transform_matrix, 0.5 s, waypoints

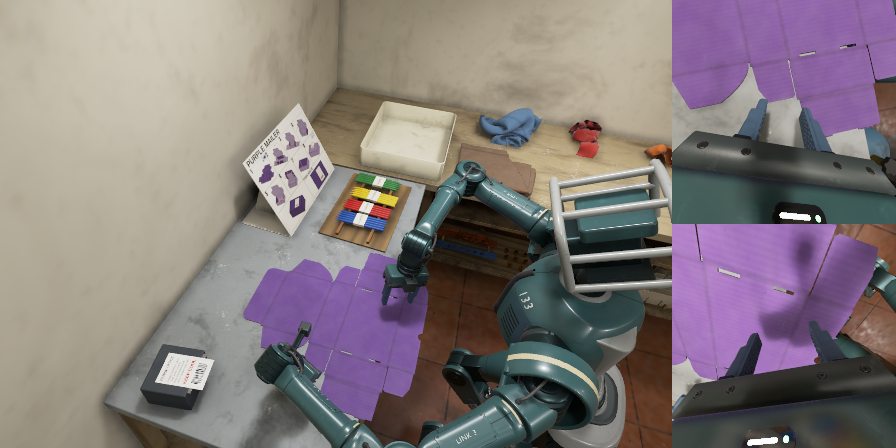R 404 5 834, 7 12 -99, -78 -62 -13, 67. L 519 305 841, -6 -52 -85, -97 23 -7, 46. Base. Camera 247 740 1803, 32 -65 -69, -89 -46 3
right matrix: 0.627 -0.776 0.067 0.404 -0.777 -0.618 0.119 0.005 -0.051 -0.126 -0.991 0.834; gripper: 0.067
left matrix: -0.232 -0.971 -0.063 0.519 -0.822 0.230 -0.521 0.305 0.521 -0.069 -0.851 0.841; gripper: 0.046
base: 0.000 0.000 0.000

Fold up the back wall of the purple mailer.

right matrix: 0.185 -0.983 0.005 0.309 -0.945 -0.177 0.274 0.070 -0.269 -0.055 -0.962 0.814
left matrix: 0.381 -0.920 -0.088 0.515 -0.511 -0.130 -0.850 0.298 0.771 0.369 -0.520 0.851
